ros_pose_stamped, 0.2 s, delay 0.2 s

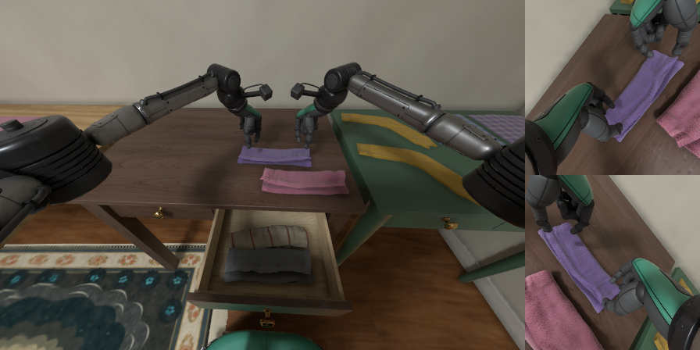R 684 -100 850, -21 0 -98, 91 36 -20, 20, tips 15 22 124, 15 71 126, 6 44 74, -10 40 66, -22 39 59. L 684 66 847, -21 0 -98, -90 38 20, 20, tips 15 -22 125, 15 -71 125, 6 -43 74, -10 -40 66, -21 -39 60. Base. Head 3 32. Camera 195 5 1194, 69 4 -72, 5 -100 -1
right_pose: {position: {x: 0.6837, y: -0.1000, z: 0.8496}, orientation: {x: -0.562, y: -0.820, z: 0.060, w: 0.090}}
right_gripper: {position: 0.0201}
right_thumb: {thumb_x: 0.0148, thumb_y: 0.0224, thumb_z: 0.1244}
right_index: {index_x: 0.0150, index_y: 0.0713, index_z: 0.1256}
right_middle: {middle_x: 0.0064, middle_y: 0.0438, middle_z: 0.0744}
right_ring: {ring_x: -0.0100, ring_y: 0.0401, ring_z: 0.0659}
right_little: {little_x: -0.0216, little_y: 0.0391, little_z: 0.0594}
left_pose: {position: {x: 0.6841, y: 0.0656, z: 0.8469}, orientation: {x: 0.554, y: -0.826, z: -0.059, w: 0.090}}
left_gripper: {position: 0.0200}
left_thumb: {thumb_x: 0.0148, thumb_y: -0.0224, thumb_z: 0.1245}
left_index: {index_x: 0.0152, index_y: -0.0712, index_z: 0.1254}
left_middle: {middle_x: 0.0063, middle_y: -0.0435, middle_z: 0.0744}
left_ring: {ring_x: -0.0096, ring_y: -0.0400, ring_z: 0.0661}
left_little: {little_x: -0.0211, little_y: -0.0389, little_z: 0.0597}
base: {forward: 0.0000, left: 0.0000, turn_left: 0.000}
head: {pan: 0.052, tilt: 0.557}

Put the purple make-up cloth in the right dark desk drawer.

right_pose: {position: {x: 0.7110, y: -0.1005, z: 0.8348}, orientation: {x: -0.563, y: -0.820, z: 0.058, w: 0.086}}
right_gripper: {position: 0.0198}
right_thumb: {thumb_x: 0.0149, thumb_y: 0.0227, thumb_z: 0.1244}
right_index: {index_x: 0.0149, index_y: 0.0714, index_z: 0.1256}
right_middle: {middle_x: 0.0064, middle_y: 0.0438, middle_z: 0.0745}
right_ring: {ring_x: -0.0100, ring_y: 0.0400, ring_z: 0.0655}
right_little: {little_x: -0.0209, little_y: 0.0395, little_z: 0.0585}
left_pose: {position: {x: 0.7129, y: 0.0633, z: 0.8312}, orientation: {x: 0.555, y: -0.826, z: -0.057, w: 0.086}}
left_gripper: {position: 0.0201}
left_thumb: {thumb_x: 0.0149, thumb_y: -0.0219, thumb_z: 0.1245}
left_index: {index_x: 0.0150, index_y: -0.0708, index_z: 0.1253}
left_middle: {middle_x: 0.0063, middle_y: -0.0435, middle_z: 0.0745}
left_ring: {ring_x: -0.0097, ring_y: -0.0400, ring_z: 0.0661}
left_little: {little_x: -0.0209, little_y: -0.0389, little_z: 0.0597}
base: {forward: -0.0001, left: 0.0000, turn_left: 0.000}
